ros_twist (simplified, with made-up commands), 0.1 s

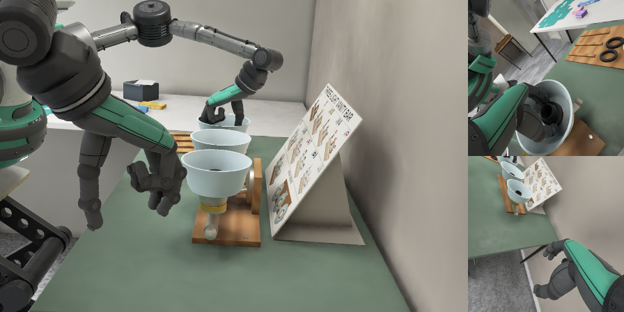R 424 -442 232, 1 -1 -100, 74 67 0, 62, tips 14 8 124, 23 85 125, 6 85 126, -10 40 66, -22 39 60. L 502 275 128, -1 0 -100, 95 -32 -1, 42, tips 17 -17 124, 23 -76 125, 5 -72 125, -10 -43 56, -22 -42 51. Base. Camera 534 -945 457, 0 95 -30, 100 2 6

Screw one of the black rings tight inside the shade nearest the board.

right_twist: {linear: {x: 0.000, y: 0.000, z: 0.000}, angular: {x: 0.00, y: 0.00, z: 0.00}}
right_gripper: {position: 0.062}
right_thumb: {thumb_x: 0.000, thumb_y: 0.000, thumb_z: 0.000}
right_index: {index_x: 0.000, index_y: 0.000, index_z: 0.000}
right_middle: {middle_x: 0.000, middle_y: 0.000, middle_z: 0.000}
right_ring: {ring_x: 0.000, ring_y: 0.000, ring_z: 0.000}
right_little: {little_x: 0.000, little_y: 0.000, little_z: 0.000}
left_twist: {linear: {x: 0.001, y: -0.001, z: 0.004}, angular: {x: 0.00, y: 0.00, z: 0.00}}
left_gripper: {position: 0.027}
left_thumb: {thumb_x: 0.021, thumb_y: 0.034, thumb_z: 0.010}
left_index: {index_x: 0.001, index_y: -0.024, index_z: 0.005}
left_middle: {middle_x: 0.000, middle_y: 0.000, middle_z: 0.000}
left_ring: {ring_x: 0.000, ring_y: 0.000, ring_z: 0.000}
left_little: {little_x: 0.000, little_y: 0.000, little_z: 0.000}
cmd_vel: {linear: {x: 0.000, y: 0.000}, angular: {z: 0.00}}
